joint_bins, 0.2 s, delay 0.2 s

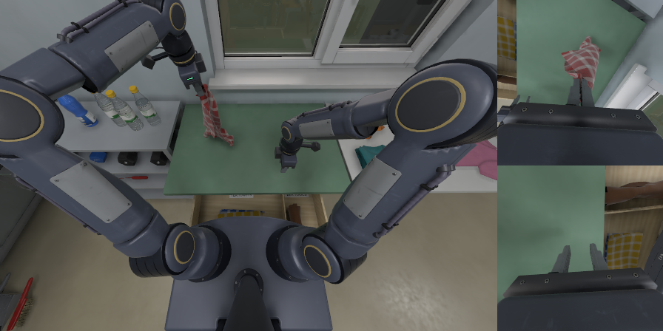R joints -24 27 -12 119 -21 41 -60, 380 -142 882, 0 0 -100, -100 0 0, 36. L joints 4 24 32 74 -33 81 -47, 529 162 1124, 22 -6 -97, 94 28 19, 2. Torso joints 484. Base. Head 0 60. Camera 39 0 1481, 50 0 -87, 0 -100 0

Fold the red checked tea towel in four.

128 128 128 128 128 128 128 83 119 128 131 116 127 141 124 0 128 128 128 128 128 128
